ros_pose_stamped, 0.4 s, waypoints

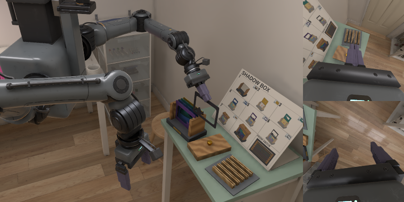R 393 -357 345, 7 3 -100, -39 -92 -5, 94. L 602 140 276, 53 -57 -63, -74 -68 0, 1. Base. Camera 516 -902 999, -12 80 -59, 99 15 1
right_pose: {position: {x: 0.3928, y: -0.3565, z: 0.3450}, orientation: {x: -0.979, y: 0.201, z: -0.031, w: 0.021}}
right_gripper: {position: 0.0940}
left_pose: {position: {x: 0.6024, y: 0.1397, z: 0.2763}, orientation: {x: 0.826, y: -0.363, z: 0.395, w: 0.173}}
left_gripper: {position: 0.0008}
base: {forward: 0.0000, left: 0.0000, turn_left: 0.000}

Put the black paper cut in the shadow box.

right_pose: {position: {x: 0.3928, y: -0.3565, z: 0.3448}, orientation: {x: -0.979, y: 0.201, z: -0.031, w: 0.020}}
left_pose: {position: {x: 0.5035, y: 0.2272, z: 0.2669}, orientation: {x: 0.824, y: -0.368, z: 0.392, w: 0.176}}
left_gripper: {position: 0.0000}
base: {forward: 0.0001, left: 0.0002, turn_left: 0.000}
